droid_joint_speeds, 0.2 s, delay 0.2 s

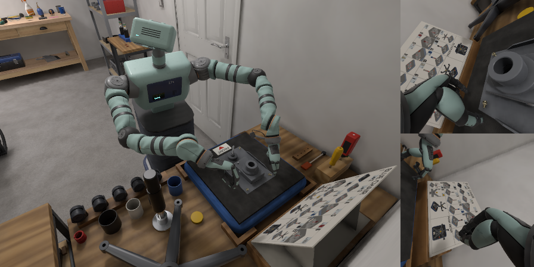R joints 86 23 -37 59 56 -44 1, 787 15 244, 57 12 -81, 53 71 47, 0, tips 10 36 103, 18 41 105, 3 42 105. L joints 93 63 -85 73 93 -45 25, 716 275 122, 5 12 -99, -92 40 0, 34, tips 13 -8 105, 13 -72 105, 5 -37 63. Torso joints 122. Base. Camera 1144 -261 839, -70 32 -64, 44 90 -3

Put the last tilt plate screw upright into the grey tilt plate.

[-0.01, -0.01, -0.01, -0.02, 0.00, 0.03, -0.02, 1.00, 0.000, 0.000, 0.000, 0.000, 0.000, 0.000, 0.000, 0.000, 0.000, 0.15, -0.08, -0.28, 0.18, -0.60, -0.14, 0.51, 0.85, 0.000, -0.009, 0.000, 0.000, 0.015, 0.000, 0.000, 0.000, 0.000, 0.006, 0.000, 0.000, 0.00]
